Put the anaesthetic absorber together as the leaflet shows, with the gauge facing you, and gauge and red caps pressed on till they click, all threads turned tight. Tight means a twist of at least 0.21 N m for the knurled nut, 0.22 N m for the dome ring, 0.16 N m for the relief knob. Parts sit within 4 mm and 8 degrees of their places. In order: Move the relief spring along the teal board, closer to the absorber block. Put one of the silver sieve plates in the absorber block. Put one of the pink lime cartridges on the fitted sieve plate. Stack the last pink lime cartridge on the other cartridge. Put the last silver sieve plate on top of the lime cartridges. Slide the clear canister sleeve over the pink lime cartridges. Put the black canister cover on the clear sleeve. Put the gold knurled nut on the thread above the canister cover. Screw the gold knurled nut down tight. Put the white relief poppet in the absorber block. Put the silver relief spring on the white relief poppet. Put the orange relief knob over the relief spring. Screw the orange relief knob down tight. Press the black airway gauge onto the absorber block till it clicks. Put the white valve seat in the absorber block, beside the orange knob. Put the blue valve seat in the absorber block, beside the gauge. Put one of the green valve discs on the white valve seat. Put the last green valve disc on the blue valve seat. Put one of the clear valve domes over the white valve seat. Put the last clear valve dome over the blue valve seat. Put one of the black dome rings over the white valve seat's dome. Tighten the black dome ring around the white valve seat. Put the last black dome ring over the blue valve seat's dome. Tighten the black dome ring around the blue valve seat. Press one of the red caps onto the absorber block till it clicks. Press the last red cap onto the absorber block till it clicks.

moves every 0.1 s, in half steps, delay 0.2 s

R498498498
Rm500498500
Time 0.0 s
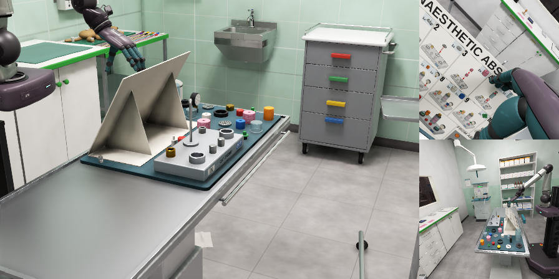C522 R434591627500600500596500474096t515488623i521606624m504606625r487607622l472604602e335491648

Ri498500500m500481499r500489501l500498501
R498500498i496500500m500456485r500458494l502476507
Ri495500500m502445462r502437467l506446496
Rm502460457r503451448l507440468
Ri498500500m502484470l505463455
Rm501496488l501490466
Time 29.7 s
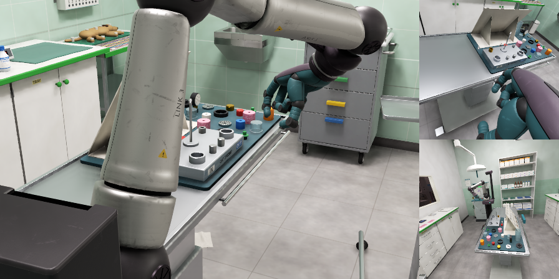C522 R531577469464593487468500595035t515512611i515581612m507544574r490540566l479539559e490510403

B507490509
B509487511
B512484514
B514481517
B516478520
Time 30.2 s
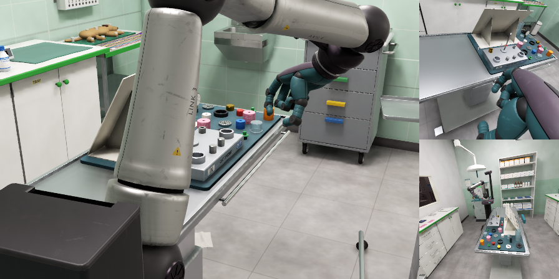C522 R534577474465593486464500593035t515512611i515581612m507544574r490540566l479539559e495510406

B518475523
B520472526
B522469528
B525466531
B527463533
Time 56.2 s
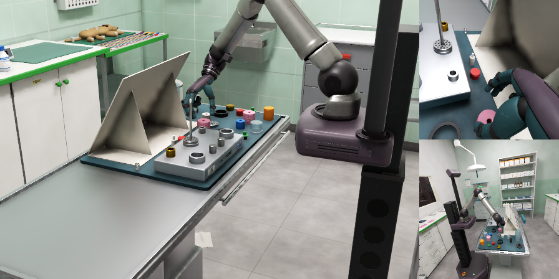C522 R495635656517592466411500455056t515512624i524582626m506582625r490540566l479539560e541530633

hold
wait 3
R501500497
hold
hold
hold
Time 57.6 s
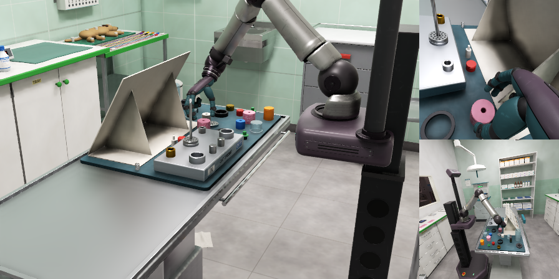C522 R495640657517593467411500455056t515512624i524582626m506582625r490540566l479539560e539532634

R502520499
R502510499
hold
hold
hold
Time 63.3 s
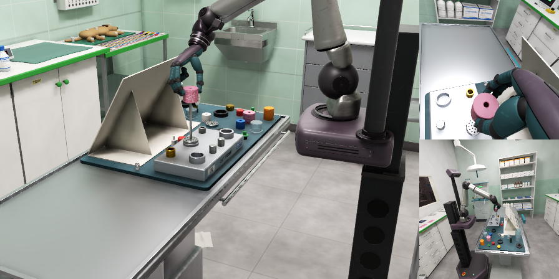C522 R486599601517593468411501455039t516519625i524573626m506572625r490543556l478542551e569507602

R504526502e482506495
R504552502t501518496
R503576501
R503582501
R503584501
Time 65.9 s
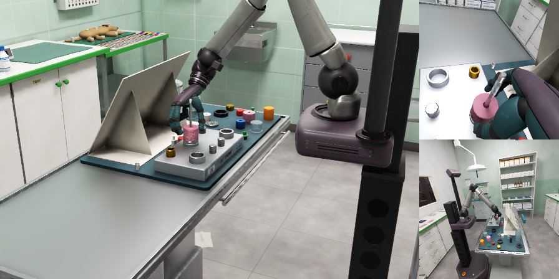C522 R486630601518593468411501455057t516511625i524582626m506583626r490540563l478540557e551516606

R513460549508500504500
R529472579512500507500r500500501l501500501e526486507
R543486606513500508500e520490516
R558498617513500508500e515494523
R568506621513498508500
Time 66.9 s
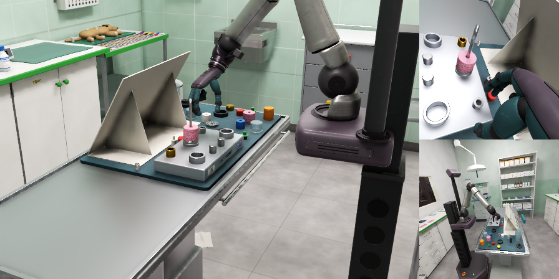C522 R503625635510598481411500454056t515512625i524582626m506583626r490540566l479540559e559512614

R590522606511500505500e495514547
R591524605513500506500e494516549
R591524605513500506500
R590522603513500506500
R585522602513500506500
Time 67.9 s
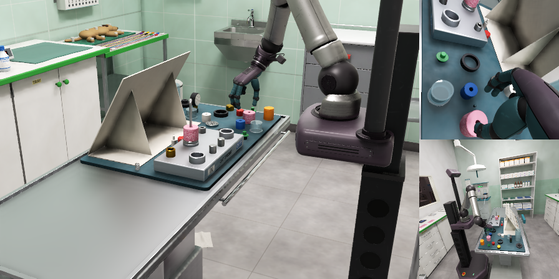C522 R537635679500600499411499455056t515512625i524582626m506583626r490540566l479540559e560519636

R503500501502500499500
hold
hold
R501512497
R499526496e485514510
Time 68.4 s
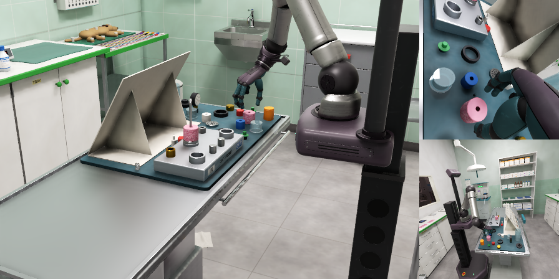C522 R537635680500600500411500454056t515512625i524582626m506583626r490540566l479540559e560519637

R499534496
R501532497
R501530497
R502528499
R503520498
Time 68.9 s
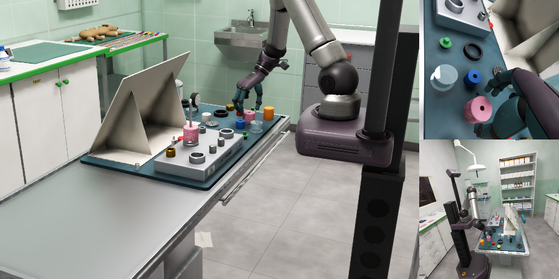C522 R537640680500600500411500454056t515512625i524582626m506583626r490540566l479540559e558522639

hold
hold
hold
hold
hold
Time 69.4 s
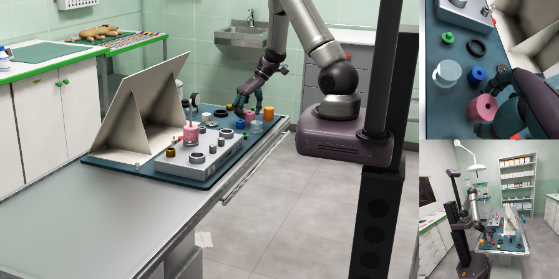C522 R537644680500600500411500454056t515512625i524582626m506583626r490540566l479540559e557524641

hold
R499498498
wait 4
R503500498t500504500i500496500m500495500
hold
R502502499t500505500i500495500m500495500
Rt500504500i500494500m500495500
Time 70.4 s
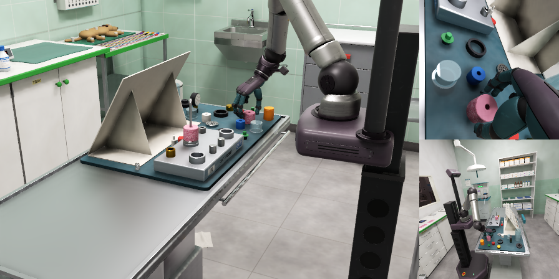C522 R537644679500600500411500454050t515514625i524579626m506579626r490540566l479540559e557523641

Rt500504500i500494500m500495500
Rt500499500i500493500m501495500
Ri500498500m501494500
Rt500504499i499497499m500498499
R503490498t501513498i499496499m500498499r500500499l500500499
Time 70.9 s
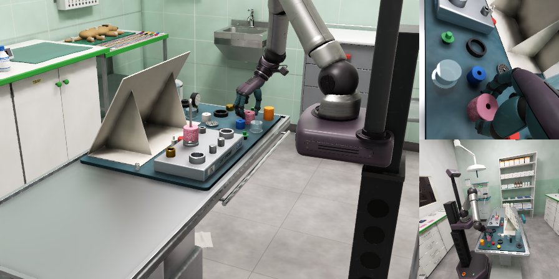C522 R537644679500600500411500454042t515515625i524572626m507572626r490540566l479540559e557524641

R503478498t502519497i499493498m499495498r500500497l500500497
R498458489t502519497i499491498m500493498
R491442475i499489498m500491498r500500497l501501498
R477430451502498499500m500491497r500500497l501501498
R460426426t501518496l501501498
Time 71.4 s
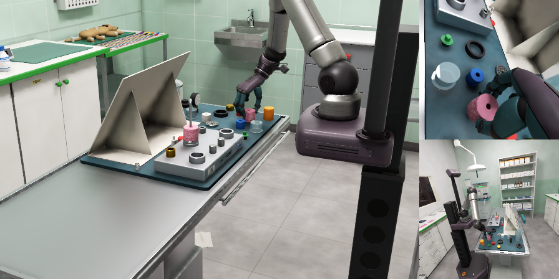C522 R537640679500600500411500455039t515519624i524572625m506573625r490540563l479540556e559520637

R448428407i499490498r500500497l500500498e537446401
R440432396e543452402
R435436392498498501500r500501497l500500498e552458408
R433438391
R433440391498498501500
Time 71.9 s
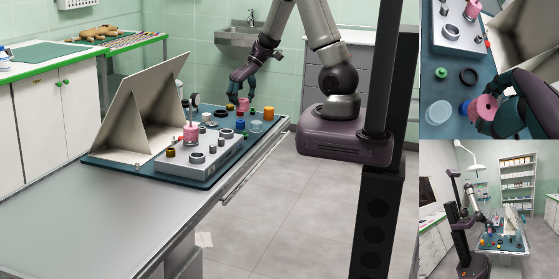C522 R526624660500600501411501453039t515518624i524571626m506572625r490541559l478541553e567509617

R431440392r500501498l500501498
R431442392
R428440392
R429440393
R428438394
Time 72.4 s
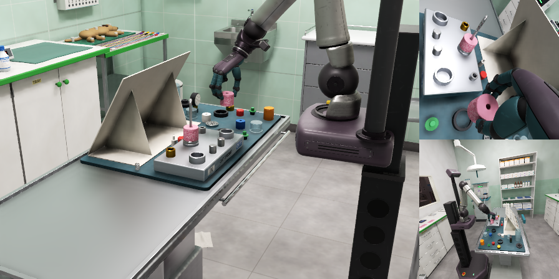C522 R512613639500600501412501453039t515518624i524571626m506572625r490542556l478542551e581504605

R429438393
R432440394498502501500
R438446399
R447454413
R461466434500502500500
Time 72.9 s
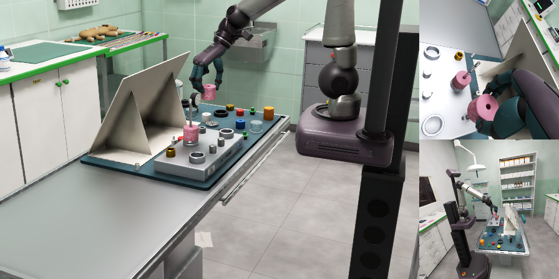C522 R497601617500600500412501453039t515518624i524571626m506572625r490542556l478542551e588503601

R480480463
hold
hold
hold
hold
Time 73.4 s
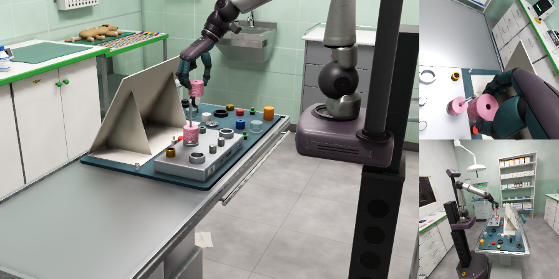C522 R490595606501600500411501454039t515518624i524571626m506572625r490542556l478542551e588503600

hold
Rt503519497r500501500
R502500503
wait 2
R504498502
hold
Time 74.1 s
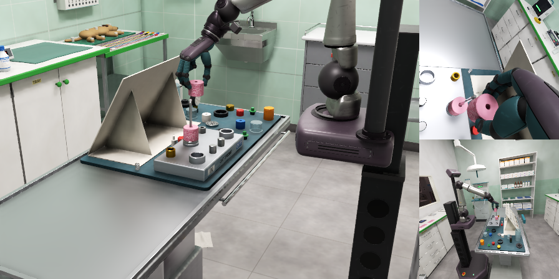C522 R490596607501600500411501454039t516518625i524571626m506572625r490543556l478542551e588503600

hold
R493498486497500499500
R481498472496500498500t501519496
R477500465
R483500471
R491504479
R495506489
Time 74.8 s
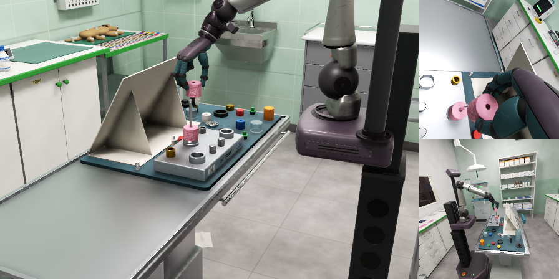C522 R487596602502600499411501454039t516518625i524571626m506572625r490543556l478542551e586504600

R499512496
R500516500
R503514501
hold
hold
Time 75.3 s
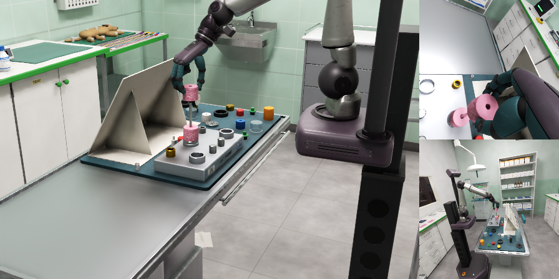C522 R486598600502600499411501454039t516518625i524571626m506572625r490543556l478542551e584504600

hold
hold
R501522502
R501548502
R503568501
R503574501
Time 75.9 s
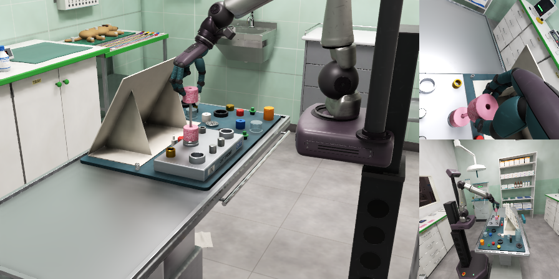C522 R486602600502600499411501454039t516518625i524571626m506572625r490543556l478542551e581504600

R503570501t500518496m499493498
R502562503e455510501
R504550502
R503538501
R503522501
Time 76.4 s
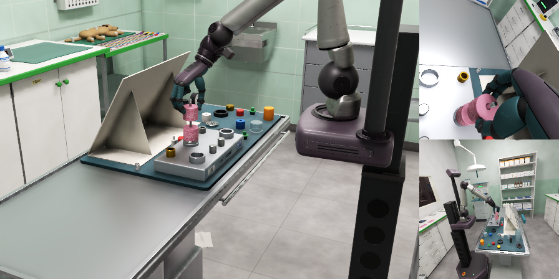C522 R486616600502600499411501454039t515518624i524571626m506572625r490543556l478542551e572506601

hold
hold
hold
hold
hold
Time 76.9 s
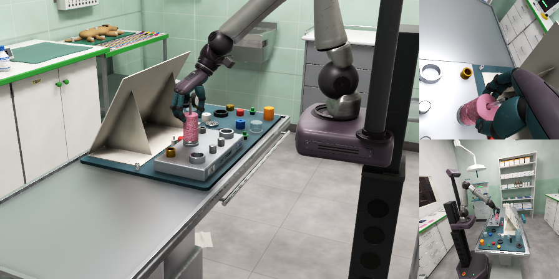C522 R486619600502600499411501454039t515518624i524571626m506572625r490543556l478542551e570507601

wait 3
Rt501510499i499495499m500496499
Rt501500500i500499500m500499500
Rt500498500i500502500m500502500
Rt500496500i500504500m500504500
Rt500492500i500512500m500510500r500499502l500499501
Rt500493500i500510500r500497503l501498505
Rt500498500i500505500r500498506l500499504
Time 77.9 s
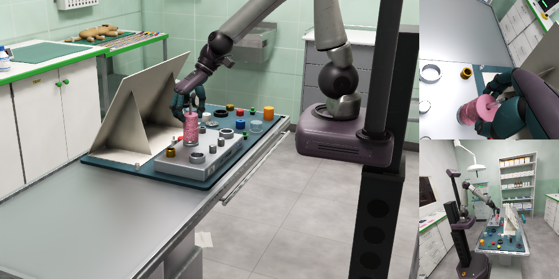C522 R486619600502600499411501454054t515511625i524580626m506579625r490542557l478541551e570507601

Rr500499504l501498504
R503494501t500502500m501500500l501499504
R503486501r500500502l501499504
R503476501r500500502
R503468501r500500502
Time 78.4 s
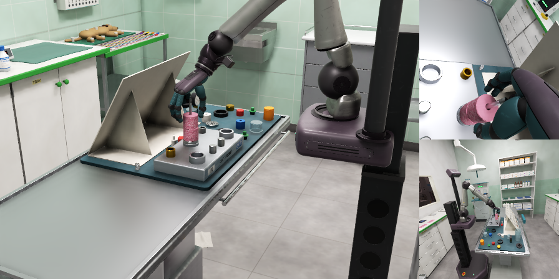C522 R486618600502600499411501454057t515511625i524582626m506582625r490540562l479539558e571506601

R503470501r500500502
Rr500500502
R501490502
hold
hold
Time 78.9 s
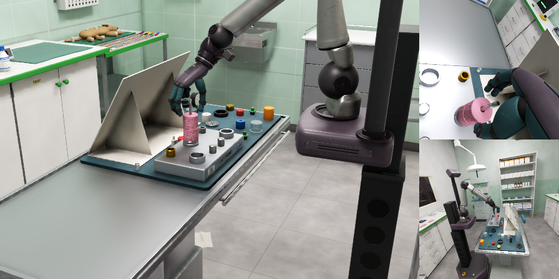C522 R486614600502600499411501454056t515511625i524582626m507582625r490540565l479539559e574506600

R503498501
hold
Rt500498500i499503500m499495498
Rt500491501i496511501m498482489
Rt500482500i494519500m499468472
Rt500480498i494518497m500469461
Ri495511497m503482463
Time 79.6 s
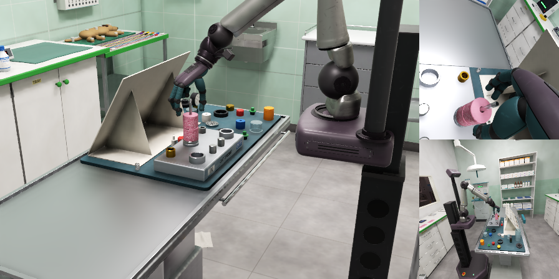C522 R486614600502600499411501454062t515501626i520594627m504561612r490540566l479539559e574506600

hold
hold
Rm500500497
hold
hold
hold
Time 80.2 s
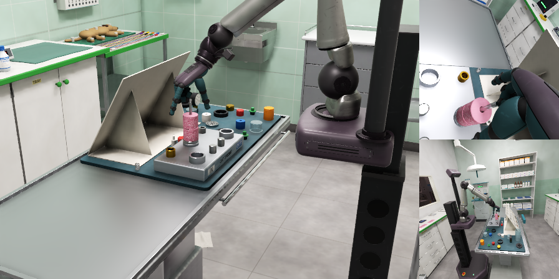C522 R486614600502600499411501454072t515488623i515605624m506544574r490540566l479539559e574506600

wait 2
R507508529496492498500t500515501i499483500
R513518559492484496500t500516500i499482498
R519530590489476495500t500514497i500485493
R523536607489472495500t500509491i500494492
R527540617489472495500t500504494i500496493
R529544620491470494500t500503495i500497494
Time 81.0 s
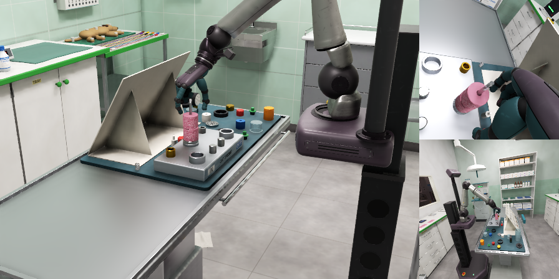C522 R488618612505600495417501444042t515507620i515585618m506544574r490540566l479539559e567508605

R531546619491470494500t500503496i500499500e424546567
R531548619491468494500t500506497i500496500m500500499e425552571
R532548618493468493500t500502496i500499499m500500501e430560575
R532550618493468493500t500502501i501497499m499500500e436564581
R533550615493468493500t500506500i501494498m500500497r500500498l500501498
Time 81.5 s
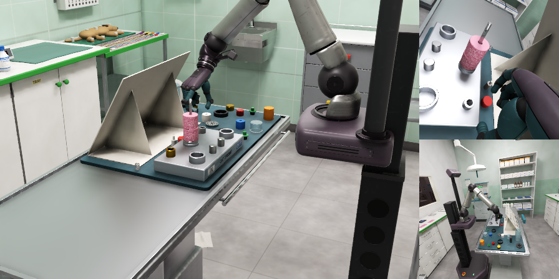C522 R494628637511599490432500427034t515513613i515580614m506544574r490540566l479539559e551517620

R532550613493468490500t500500499i500501500m500499500r500500501l500501500
R531552612493470490500t500502498i500499499m500500499r500500499l500500499
R530550607493470490500t500496497i499505499m500500502r500500501l500500501
R527546595493474490500t500497499
R522540577496480491500i500503500l500500501e470574553
